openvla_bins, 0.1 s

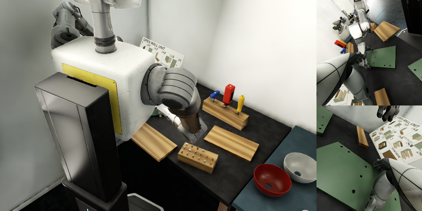R -6 24 1571, -1 78 62, -13 -62 77, 104, tips 7 -28 125, 25 129 124, 7 129 125, -11 128 122. L -171 -174 1575, 2 66 75, -78 -46 43, 104, tips 6 37 116, 25 -138 116, 6 -139 116, -11 -139 112. Base. Camera 1736, 0 -79 -61

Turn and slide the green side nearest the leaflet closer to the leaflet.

129 127 129 128 138 135 255 128 128 128 128 128 128 128 128 128 128 128 128 128 128 128 128 128 128 255 128 128 128 128 128 128 128 128 128 128 128 128 128 128 128
